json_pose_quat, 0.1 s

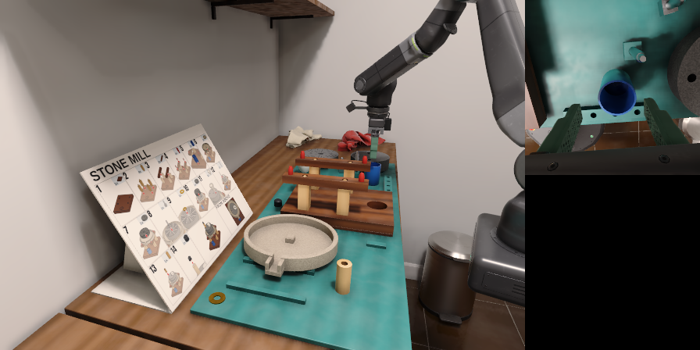R 493 -248 928, 0 1 -100, 25 -97 -1, 68. Camera 206 862 1258, 52 -78 -35, -84 -55 -2
{"arm": {"position": [0.493, -0.248, 0.928], "rotation": [0.004, -0.992, -0.128, -0.002], "gripper": 0.068}}

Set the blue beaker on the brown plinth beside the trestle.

{"arm": {"position": [0.491, -0.254, 0.908], "rotation": [0.000, -0.992, -0.128, -0.002]}}
